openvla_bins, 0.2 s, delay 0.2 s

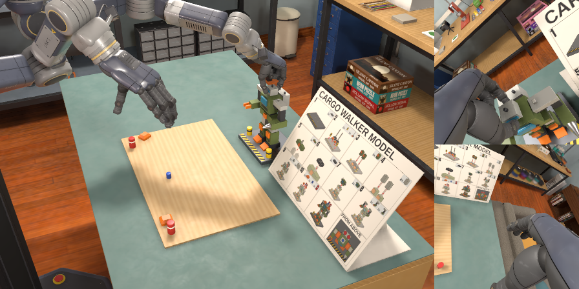R -147 -65 951, 1 81 58, 97 14 -20, 96, tips 15 -12 123, 21 106 124, 4 106 125, -13 107 122, -28 104 102. L 167 -171 1423, 2 80 60, -91 26 -32, 14, tips 15 -26 124, 16 -65 125, 6 -45 63, -10 -42 56, -22 -42 51. Base. Camera 914, -1 -81 -59

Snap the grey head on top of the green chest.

128 128 128 128 128 128 255 128 128 128 128 128 128 128 128 128 128 128 128 128 128 128 128 130 130 128 127 128 0 130 113 120 131 141 120 128 127 129 128 128 128 129 129 129 128 128 128
